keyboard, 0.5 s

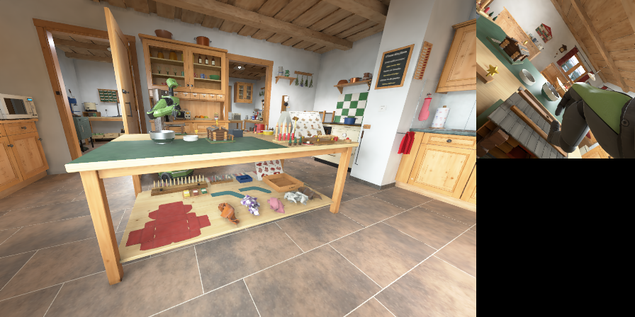R -660 73 1706, -11 86 -50, 36 -43 -83, 4, tips 18 33 107, 18 61 108, 6 44 73, -10 40 65. Base. Camera 988, 1 27 96, 100 -2 0

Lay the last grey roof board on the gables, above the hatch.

> d11 r33 w5 k2 q3 l2 z10 thumb 0 -6 0 index -2 7 0
